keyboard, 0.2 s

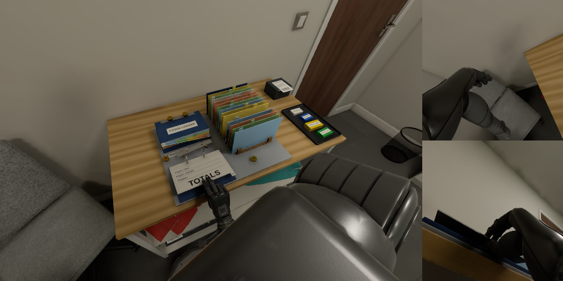R -17 622 301, -40 9 91, 1 -99 10, 0, tips 15 42 124, 24 54 125, 6 55 125, -10 43 56, -22 41 51. L -465 222 235, 0 100 0, 62 0 -79, 96, tips 15 12 123, 21 -106 124, 4 -106 125, -13 -107 122, -28 -104 102. Base. Head -38 50. Camera 663, 0 77 64, 100 0 0

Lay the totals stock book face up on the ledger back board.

R> s1
